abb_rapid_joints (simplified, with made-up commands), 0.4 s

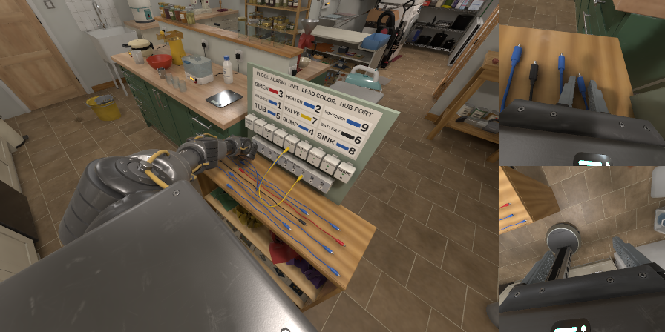R joints -20 134 30 127 -64 33 155, 392 -383 442, 0 0 -100, 0 -100 0, 110. L joints 44 42 -61 39 -25 -58 -47, 556 700 18, 10 76 -64, 99 -14 0, 25. Torso joints 869. Base. Head 48 47. Camera 104 59 744, 46 51 -73, 74 -67 0
T_ROB_R: MoveAbsJ [-20.3,134.4,30.4,127.2,-64.2,33.1,155.0], v10, fine, tool0;
T_ROB_R: g_MoveTo 110.0;
T_ROB_L: MoveAbsJ [44.1,41.8,-60.9,39.0,-25.2,-58.4,-47.2], v10, fine, tool0;
T_ROB_L: g_MoveTo 24.8;
Set_torso [868.7];
Set_base [0.0,0.0,0.0];
Set_head [48.0,47.0];

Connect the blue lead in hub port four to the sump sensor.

T_ROB_L: MoveAbsJ [44.1,41.5,-61.2,38.2,-24.6,-57.9,-47.4], v10, fine, tool0;
Set_head [47.8,47.0];
